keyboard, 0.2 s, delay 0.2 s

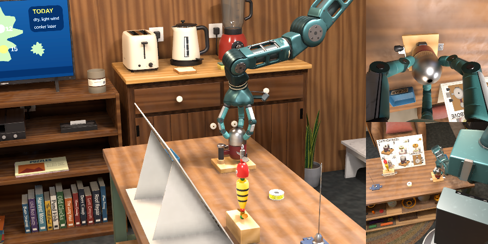R 159 590 1806, -5 98 -19, -27 -19 -94, 52, tips 0 -35 152, 29 17 152, -30 17 152. Base. Camera 697, -1 29 96, 100 3 0

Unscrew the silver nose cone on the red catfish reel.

> a1 q24 x15
